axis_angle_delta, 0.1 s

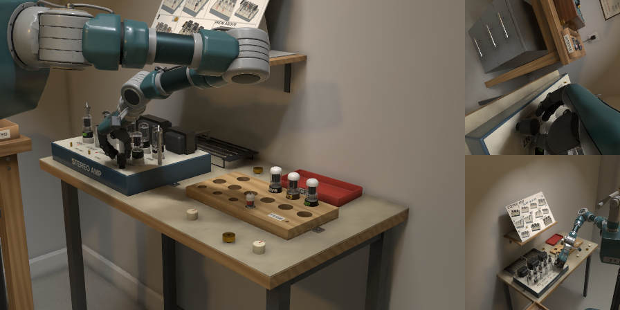R 406 -30 891, 37 1 -93, -3 100 0, 23, tips 13 27 125, 23 65 126, 6 65 125, -10 40 66, -21 39 59. Base. Camera -826 -877 1361, 87 38 -31, 40 -92 1

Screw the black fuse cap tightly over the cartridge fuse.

position: -1.9 -0.8 0.1; rotation: 0.63 0.71 -0.30 0.2; gripper: 2.2; thumb: 0.3 0.1 0.0; index: 0.0 0.0 0.0; middle: 0.0 0.1 0.1; ring: 0.0 0.0 0.0; little: 0.1 0.0 -0.1
base: 0.0 0.0 0.0
